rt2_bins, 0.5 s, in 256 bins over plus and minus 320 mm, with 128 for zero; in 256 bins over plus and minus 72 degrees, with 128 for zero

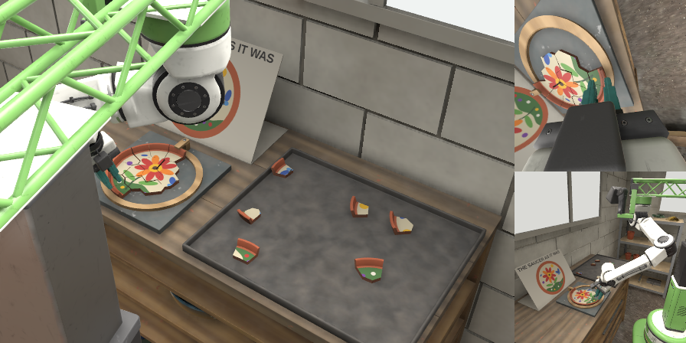R 531 333 926, 26 -14 -96, -84 46 -29, 17. Base. Camera -504 -438 1970, 72 27 -63, 36 -93 1

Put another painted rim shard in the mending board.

0 143 82 134 133 139 145 195 128 128 128
